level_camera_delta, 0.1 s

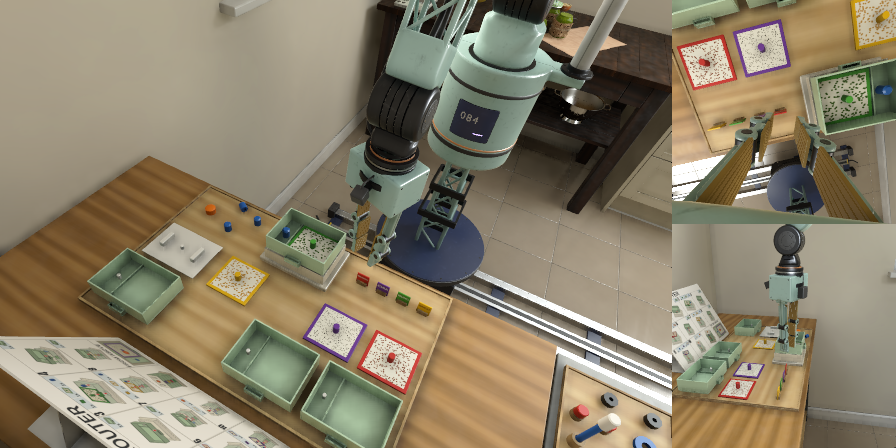R 125 654 540, -1 100 0, -65 -1 76, 37. Base. Camera 784, 6 73 68, 100 -9 0

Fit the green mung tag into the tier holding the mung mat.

R556505476500482499500 B500500500
